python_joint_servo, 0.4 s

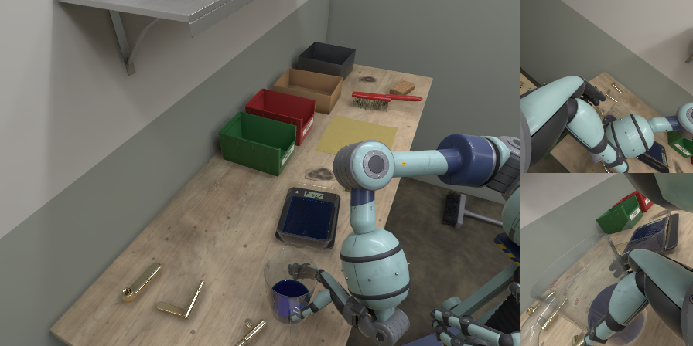R joints 105 10 -138 108 -117 109 55, 554 -213 78, 85 -31 -41, -35 -94 -1, 96, tips 15 -11 123, 21 113 120, 4 109 125, -13 105 122. L joints 82 48 -42 138 82 -73 114, 391 33 375, -9 -85 -52, -99 2 14, 96, tips 15 12 123, 21 -106 124, 4 -106 125, -13 -107 122. Torso joints 426. Camera 729 170 835, -20 -71 -67, -95 30 -3
right.servo_j([1.832, 0.174, -2.408, 1.893, -2.046, 1.896, 0.963])
right.gripper.move(0.096)
right.move_thumb(0.015, -0.011, 0.123)
right.move_index(0.021, 0.113, 0.120)
right.move_middle(0.004, 0.109, 0.125)
right.move_ring(-0.013, 0.105, 0.122)
left.servo_j([1.436, 0.843, -0.735, 2.403, 1.428, -1.272, 1.983])
left.gripper.move(0.096)
left.move_thumb(0.015, 0.012, 0.123)
left.move_index(0.021, -0.106, 0.124)
left.move_middle(0.004, -0.106, 0.125)
left.move_ring(-0.013, -0.107, 0.122)
torso.move(0.426)

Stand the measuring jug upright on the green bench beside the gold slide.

right.servo_j([1.802, 0.166, -2.418, 1.873, -2.059, 1.889, 0.976])
right.gripper.move(0.092)
right.move_thumb(0.014, 0.018, 0.125)
right.move_index(0.020, 0.080, 0.127)
right.move_middle(0.004, 0.086, 0.127)
right.move_ring(-0.012, 0.097, 0.124)
left.servo_j([1.436, 0.844, -0.734, 2.405, 1.429, -1.271, 1.983])
